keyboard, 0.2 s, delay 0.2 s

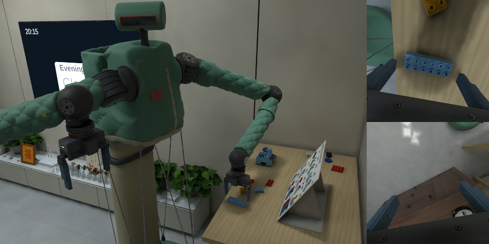R -276 433 759, 0 100 0, 65 0 76, 110. L 237 918 1359, 0 100 0, 83 0 -56, 110. Base. Camera 970, -1 35 94, 100 4 0

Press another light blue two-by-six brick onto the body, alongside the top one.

L> d1 f14
